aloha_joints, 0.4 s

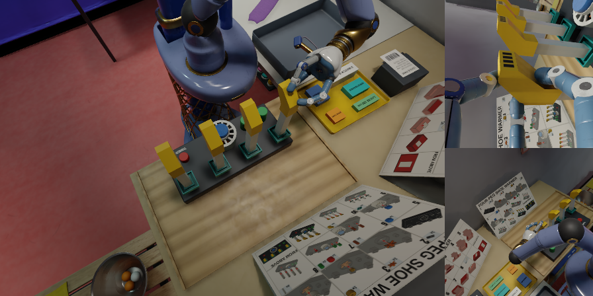R joints -50 32 -6 109 -57 97 -14, 435 76 269, 25 -95 -19, 30 27 -91, 36, tips 0 -26 146, 26 14 147, -21 9 145. Torso joints 520. Base. Camera 657 -218 726, -37 14 -92, 48 88 -6
[-0.873, 0.565, -0.107, 1.895, -1.002, 1.695, -0.240, 0.25, 0.000, -0.026, 0.146, 0.026, 0.014, 0.147, -0.021, 0.009, 0.145, 0.520, 0.000, 0.000, 0.000]

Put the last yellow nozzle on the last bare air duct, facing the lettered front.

[-0.873, 0.566, -0.107, 1.895, -1.002, 1.694, -0.240, 0.29, 0.000, -0.028, 0.146, 0.028, 0.014, 0.147, -0.022, 0.010, 0.145, 0.520, 0.000, 0.000, 0.000]
